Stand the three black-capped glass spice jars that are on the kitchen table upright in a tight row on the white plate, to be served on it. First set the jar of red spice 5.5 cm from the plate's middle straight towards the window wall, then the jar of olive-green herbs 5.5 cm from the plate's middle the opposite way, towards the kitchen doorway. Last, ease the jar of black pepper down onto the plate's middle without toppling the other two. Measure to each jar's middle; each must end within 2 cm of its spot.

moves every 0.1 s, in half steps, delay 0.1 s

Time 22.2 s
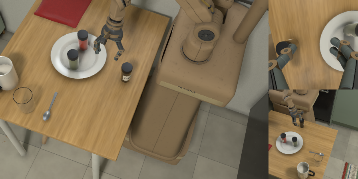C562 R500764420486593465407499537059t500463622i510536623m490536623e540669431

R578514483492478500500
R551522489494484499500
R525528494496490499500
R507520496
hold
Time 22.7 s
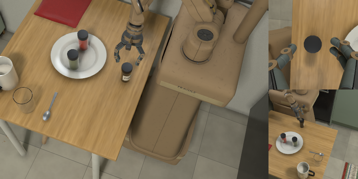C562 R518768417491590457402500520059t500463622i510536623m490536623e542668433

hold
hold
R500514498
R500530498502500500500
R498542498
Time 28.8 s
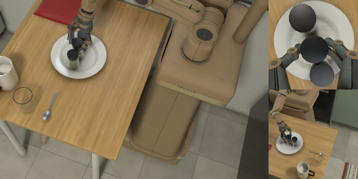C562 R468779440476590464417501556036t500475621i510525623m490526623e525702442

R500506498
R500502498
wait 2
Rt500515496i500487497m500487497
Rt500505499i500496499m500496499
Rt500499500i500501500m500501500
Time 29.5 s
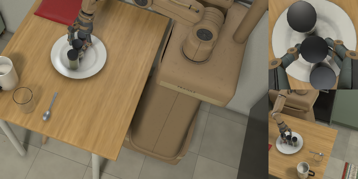C562 R468780440476590464417500556036t500475621i510525623m490526623e525703442

Rt500499500
Rt500499500i500502500m500502500
Rt500498500i500502500m500502500
Rt500495500i500506500m500506500
Rt500494500m500505500
hold
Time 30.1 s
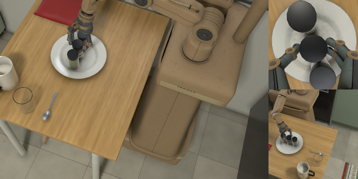C562 R468780440476590464417500556044t500471622i510529623m490529623e525703442

hold
hold
hold
R500484498t500497500i500503500m500503500
R502464498t500492500i500508500m500509500
R503440497t500488500i500513500m500513500
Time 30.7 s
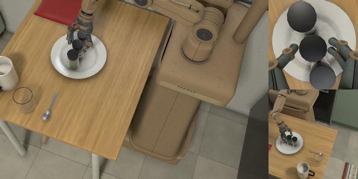C562 R468779440476590464417500556053t500466622i510533623m490533623e525702442

R505420497
R521410495t500494500
R541414491
R559428487500500500500i500501500
R568446485
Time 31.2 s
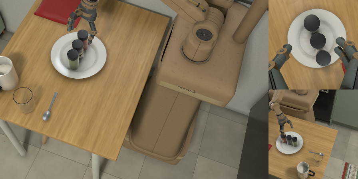C562 R473758439476590464417500556077t500454622i510545623m490545623e531684440

R559464487
R539478491
R519490494
hold
hold
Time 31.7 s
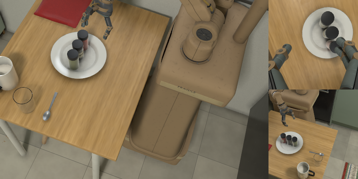C562 R486749436475590464417500556078t500454622i510546623m490546623e541670437

hold
hold
hold
hold
hold
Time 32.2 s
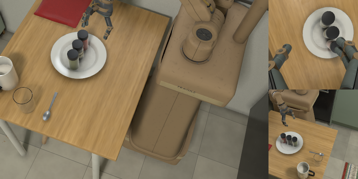C562 R486749436476590464417500556078t500454622i510546623m490546623e541670437

hold
hold
hold
hold
hold
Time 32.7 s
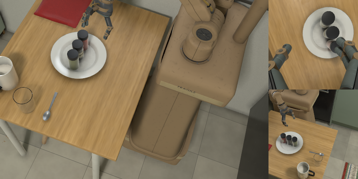C562 R486749436476590464417500556078t500454622i510546623m490546623e541670437

done
